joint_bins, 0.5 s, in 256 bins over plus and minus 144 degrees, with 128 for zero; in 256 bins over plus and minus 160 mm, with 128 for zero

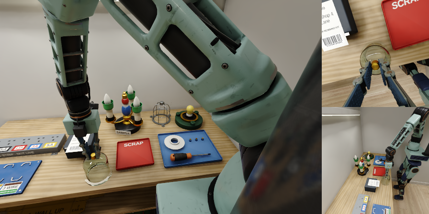R joints -63 44 -17 102 20 37 33, 353 381 122, 0 0 -100, 2 -100 0, 21. Torso joints 453. Base. Camera -87 187 580, 85 -13 -51, -14 -99 2

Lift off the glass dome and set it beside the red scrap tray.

128 128 128 128 128 128 128 85 128 128 128 128
